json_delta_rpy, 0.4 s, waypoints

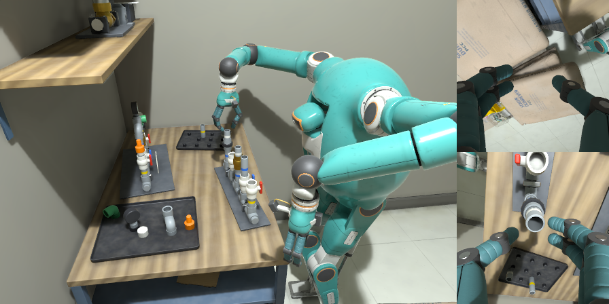R 420 -157 220, 5 2 -100, 95 30 6, 36, tips 0 -26 145, 12 26 147, -12 27 146. L 304 445 143, 0 -1 -100, -59 -80 1, 48, tips 0 33 145, 12 -32 146, -12 -32 147. Base. Camera 522 987 745, -8 -87 -49, -99 10 -3

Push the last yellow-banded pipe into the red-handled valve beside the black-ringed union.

{"right": {"position": {"x": 41.7, "y": -154.3, "z": 16.5}, "rotation": {"roll": -0.4, "pitch": 0.9, "yaw": 0.0}, "grip": 0.29, "thumb": {"thumb_x": 0.0, "thumb_y": -1.5, "thumb_z": 1.1}, "index": {"index_x": 0.0, "index_y": 1.2, "index_z": 0.3}, "middle": {"middle_x": 0.0, "middle_y": -0.2, "middle_z": 0.3}}, "left": {"position": {"x": -0.2, "y": -0.1, "z": -0.4}, "rotation": {"roll": 0.0, "pitch": 0.1, "yaw": 0.0}, "thumb": {"thumb_x": 0.0, "thumb_y": 0.2, "thumb_z": 0.0}, "index": {"index_x": 0.0, "index_y": -0.1, "index_z": -0.1}, "middle": {"middle_x": 0.0, "middle_y": 0.1, "middle_z": 0.1}}}
